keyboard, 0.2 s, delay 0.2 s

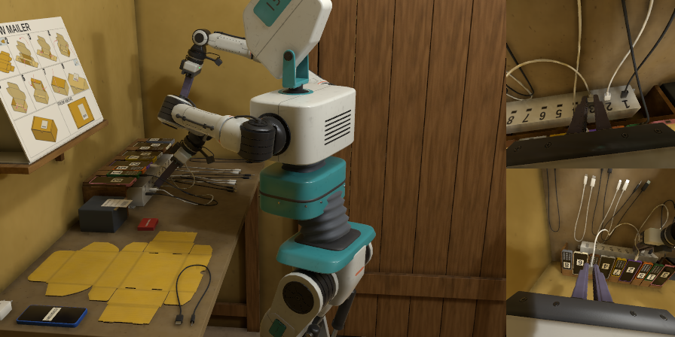R -278 413 2115, -34 94 4, -12 -1 -99, 11. L -342 654 1889, -66 75 9, -13 0 -99, 15. Base. Camera 703, 0 31 95, 100 2 0

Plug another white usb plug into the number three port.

R> x11 L> a9 r1 j1 x15
